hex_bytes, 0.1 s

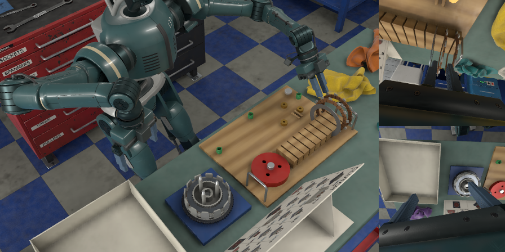R -182 845 673, 0 100 0, 59 0 81, 110. L 401 1014 1044, 38 80 -46, 77 0 63, 20. Base. Camera 2032, -4 74 67, 100 6 0

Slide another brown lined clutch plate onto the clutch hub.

80080080080080080000080580486F800800800D05800800800
